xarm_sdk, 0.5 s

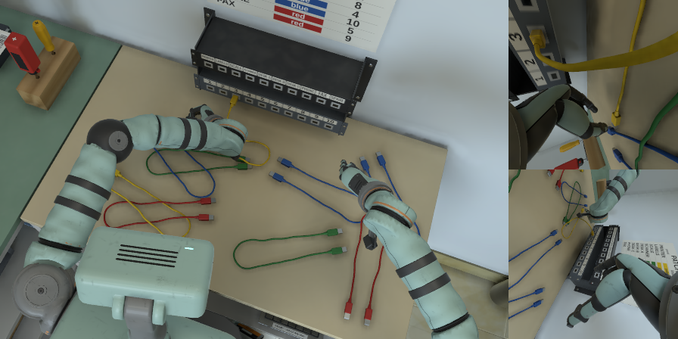R 534 -271 244, 63 -23 -74, 35 94 0, 60, tips 13 -11 103, 13 88 104, 5 37 62. L 625 182 45, -17 73 -67, -97 -24 0, 13, tips 13 -21 105, 13 -58 105, 5 -36 63. Base. Camera 30 -172 1219, 41 11 -91, 33 -94 3
right.set_servo_cartesian([533.8, -271.2, 243.9, 179.7, 42.0, 159.2])
right.set_gripper_position(634)
right.move_thumb(12.7, -10.5, 103.2)
right.move_index(13.0, 87.6, 104.3)
right.move_middle(4.9, 36.7, 62.3)
left.set_servo_cartesian([624.8, 181.7, 44.9, -179.7, 48.2, -76.1])
left.set_gripper_position(140)
left.move_thumb(12.8, -21.1, 104.8)
left.move_index(12.9, -57.8, 105.1)
left.move_middle(5.2, -36.3, 62.6)
base.move(0.0, 0.0, 0.0)

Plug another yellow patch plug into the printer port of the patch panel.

right.set_servo_cartesian([534.1, -271.5, 243.6, 179.8, 42.0, 159.2])
right.set_gripper_position(632)
right.move_thumb(12.6, -10.3, 103.3)
right.move_index(13.7, 89.0, 104.3)
right.move_middle(4.8, 36.4, 62.4)
left.set_servo_cartesian([623.4, 189.6, 25.0, -179.7, 48.1, -76.1])
left.set_gripper_position(141)
left.move_thumb(12.2, -21.2, 104.6)
left.move_index(12.8, -58.0, 105.2)
left.move_middle(5.2, -36.3, 62.7)
base.move(0.2, 0.0, 0.0)
